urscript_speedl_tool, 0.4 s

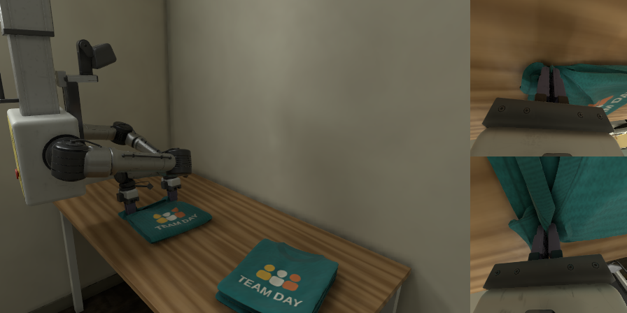R -451 666 1295, 10 99 -11, 68 -15 -72, 5. L -290 665 1446, 10 99 -11, 68 -15 -72, 4. Base. Camera 690, 1 29 96, 100 -3 0

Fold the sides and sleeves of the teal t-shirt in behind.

speedl(in_tool([-0.002, -0.020, -0.001, 0.00, 0.00, 0.00]), a=5) # right
rq_move(244) # right
speedl(in_tool([-0.002, -0.020, -0.004, 0.00, 0.00, 0.00]), a=5) # left
rq_move(244) # left
set_base([0.000, 0.000, 0.000])
